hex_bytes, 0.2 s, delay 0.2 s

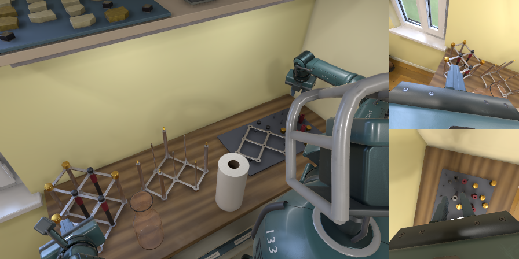R 447 720 980, 19 94 28, 82 0 -57, 29. L -300 589 304, -54 49 68, 78 -1 63, 0. Base. Camera 906, -1 69 73, 100 1 0

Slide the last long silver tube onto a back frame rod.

7F27FE82A800800800BD4800800800800800800FFF800800800
